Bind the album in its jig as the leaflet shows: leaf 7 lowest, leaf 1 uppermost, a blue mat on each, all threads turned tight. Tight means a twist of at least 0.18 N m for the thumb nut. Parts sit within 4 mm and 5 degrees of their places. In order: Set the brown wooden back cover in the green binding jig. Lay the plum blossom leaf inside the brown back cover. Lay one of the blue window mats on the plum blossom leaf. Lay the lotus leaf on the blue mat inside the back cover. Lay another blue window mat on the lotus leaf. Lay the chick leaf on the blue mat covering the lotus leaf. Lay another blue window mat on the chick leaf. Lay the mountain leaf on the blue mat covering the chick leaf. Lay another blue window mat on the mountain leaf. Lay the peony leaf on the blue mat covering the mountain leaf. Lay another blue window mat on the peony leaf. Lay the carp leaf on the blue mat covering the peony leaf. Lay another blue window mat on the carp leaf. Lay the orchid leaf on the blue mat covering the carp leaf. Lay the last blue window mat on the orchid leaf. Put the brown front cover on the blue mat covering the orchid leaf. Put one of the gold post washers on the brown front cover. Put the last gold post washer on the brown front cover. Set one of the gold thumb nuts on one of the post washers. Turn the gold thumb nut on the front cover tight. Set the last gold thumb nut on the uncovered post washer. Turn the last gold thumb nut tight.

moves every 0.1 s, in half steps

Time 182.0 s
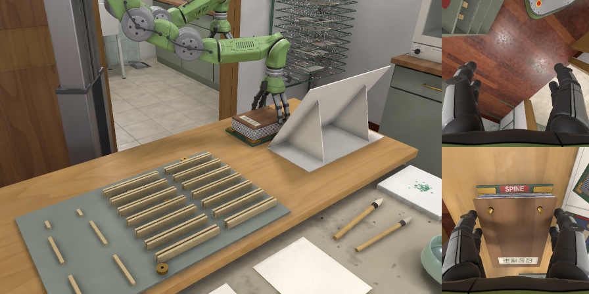C530 R550650579499600499561500421126t519427648i518573647m482572648r482427648e475583568 L502624700500600499405500530126t519574647i518426647m482426647r482574647e435582668

Rm500501499r500499499
R498496499i500501500
R498490499
R497484497500498500500m500501500
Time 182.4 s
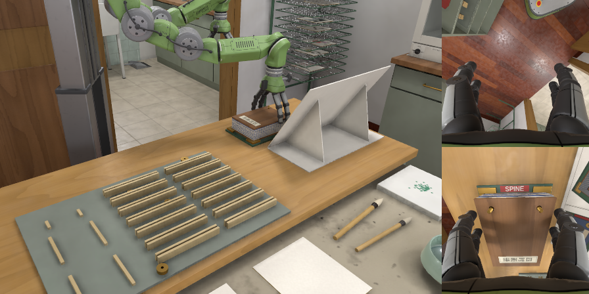C530 R550649579499600499561500421126t519426647i518574647m482573647r482427647e475583568 L502624700500600499405500530126t519574647i518426647m482426647r482574647e435582668

R490474486498494500500m500501500r500499500
R478470468496488501500t500503500i500497500m500497500r500503500
R457478438492480502500t500508500i500492500m500491500r500509500
R440490411488470503500t500511500i500489500m500489500r500512500
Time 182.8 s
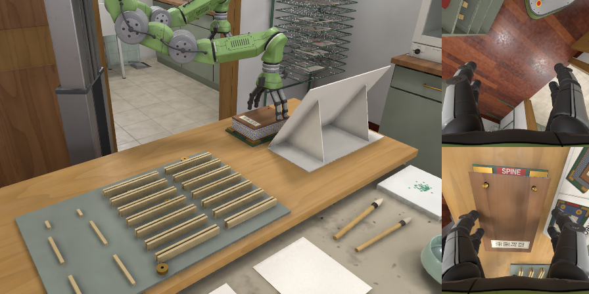C530 R545644570499600495569497428120t519432647i518568647m482567647r482433647e470585565 L502624700500600499405500530126t519574647i518426647m482426647r482574647e435582668

R430500395486464503500t500510499i500490499m500489499r500511499
R426502388484460502500t500508499i500490499m500489499r500511499
R424506387482460502500t500506500i500490500m500489500r500511500e428546474
R424506387481460505500t500505500i500488500m500488500r500513500
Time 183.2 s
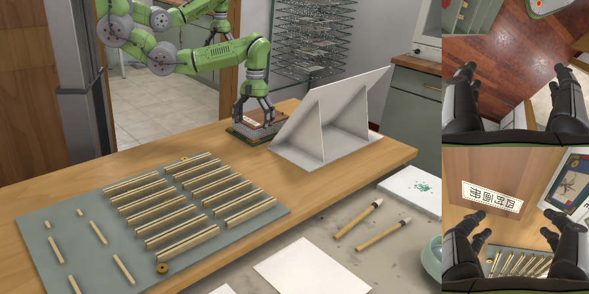C530 R530645547501599484587491451096t519443647i518555647m482553646r482447646e455593559 L502624700500600499405500530126t519574647i518426647m482426647r482574647e435582668

R426508388482460504500t500506500i500488500m500487498r500513497
R426508386482458504500t500507500i500489496m500488493r500512492
R424512387480458503500t500508500i500488490m500487487r500513486
R424510387480460503500t500509499i500487485m500488487r500512488
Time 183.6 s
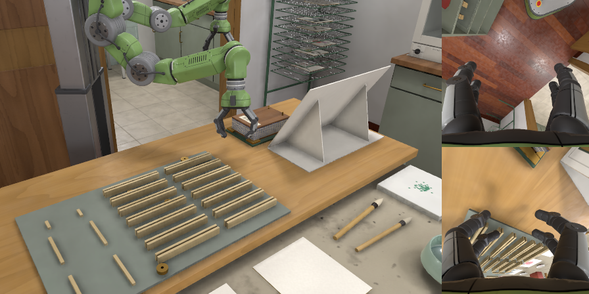C530 R515647523506596473597488480070t518452647i518538640m482535637r482466636e439601555 L502624700500600499405500530126t519574647i518426647m482426647r482574647e436583668

R424510387482460502500t500509495i500489488m500489491r500511492
R424510387482460502500t500510491i500490493m500490496r500510497
R423512385480460503500t500510488i500490498m500494499r500506499
R425512384480460503500t500511489i500495500m500495500r500505500
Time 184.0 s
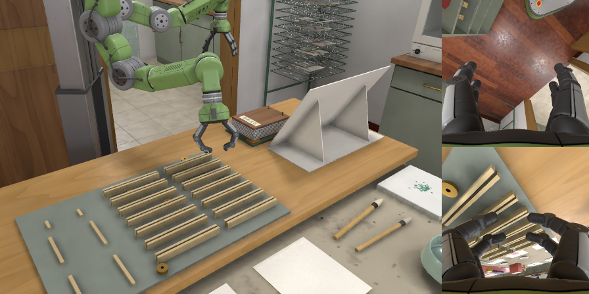C530 R500649499513593465599489510043t518466635i518525631m482525631r482476631e425605556 L502624700500600499405500530126t519574647i518426647m482426647r482574647e436583668

R426512386480458503500t500509493i500496500r500502500
R424510387480458503500t500508497
R423510385480460501500t500504500i500499500
R423510385480460501500t500501499i500494498m500494498r500505498
